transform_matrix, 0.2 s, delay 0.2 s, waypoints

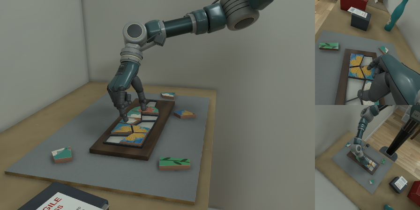R 514 -133 72, -28 2 -96, 36 93 -8, 40, tips 15 9 124, 15 84 126, 6 44 74, -10 40 66, -21 39 60. Base. Camera 276 502 354, 24 -90 -36, -97 -26 0
matrix: -0.887 0.364 -0.283 0.514 0.373 0.928 0.024 -0.133 0.271 -0.084 -0.959 0.072; gripper: 0.040; thumb: 0.015 0.009 0.124; index: 0.015 0.084 0.126; middle: 0.006 0.044 0.074; ring: -0.010 0.040 0.066; little: -0.021 0.039 0.060
base: 0.000 0.000 0.000

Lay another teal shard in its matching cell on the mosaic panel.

matrix: -0.489 0.839 -0.240 0.481 0.794 0.541 0.276 -0.179 0.361 -0.056 -0.931 0.075
